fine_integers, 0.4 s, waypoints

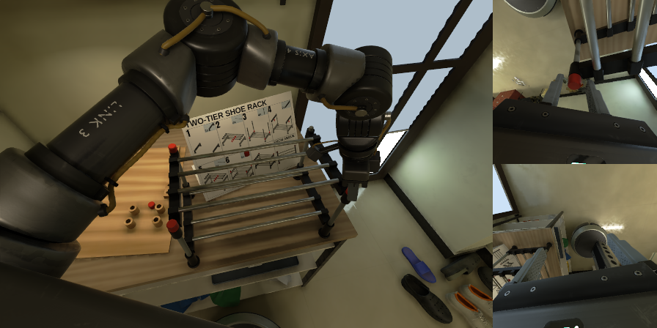R 383 -420 394, 0 0 -100, -84 -54 0, 110. L 478 -168 264, -3 -28 -96, 100 -9 0, 40. Head 13 49. Camera 126 17 706, 64 14 -76, 22 -98 0
38251,-41997,39424,-27546,15084,-14,11000,47772,-16818,26370,21708,19765,-3105,4050,2214,8613

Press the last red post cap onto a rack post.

38244,-41977,39426,-27569,15041,-14,11000,47635,-14959,28678,21730,19785,-3060,4049,2208,8613
